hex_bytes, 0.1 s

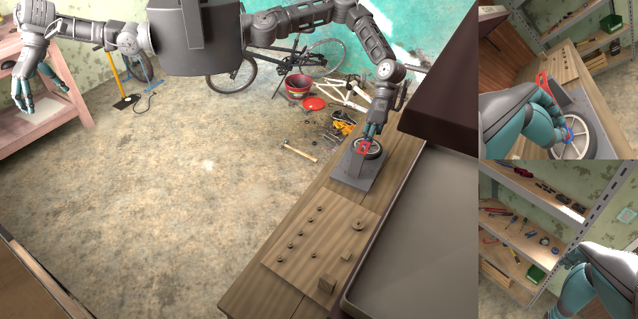R -562 479 757, 12 99 -8, -49 -1 -87, 96, tips 15 -12 123, 21 106 124, 4 106 125, -13 107 122. L 415 768 874, -1 100 0, 40 0 92, 6, tips 16 -38 123, 23 -56 124, 7 -62 126, -10 -40 59. Base. Camera 882, -4 70 71, 100 6 0

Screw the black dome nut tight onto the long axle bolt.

8008008008008008000008008008008008008008008008008008008007FA7F9804800800800FFF800800800800800800800800800800800800800800800
